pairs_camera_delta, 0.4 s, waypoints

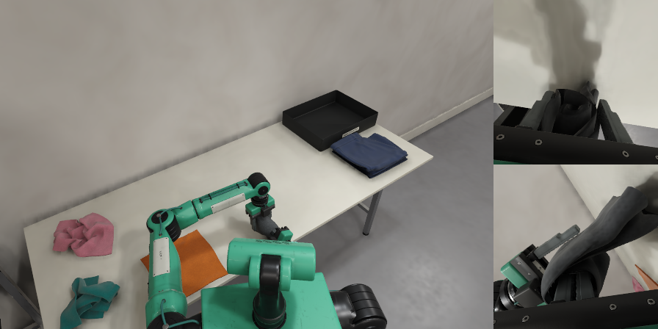R 75 244 1375, -54 -52 65, -32 85 41, 4. L 60 241 1409, 8 80 59, 83 -38 41, 63. Base. Camera 2039, -3 -76 -65

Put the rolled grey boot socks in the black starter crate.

R: position x=+0 y=+0 z=+0 rotation rx=-0.1 ry=-0.1 rz=+0.1 grip=-4 | L: position x=+1 y=+0 z=+0 rotation rx=+0.2 ry=+0.0 rz=+0.0 grip=-8 | base forward=+0 left=+0 turn_left=+0.0
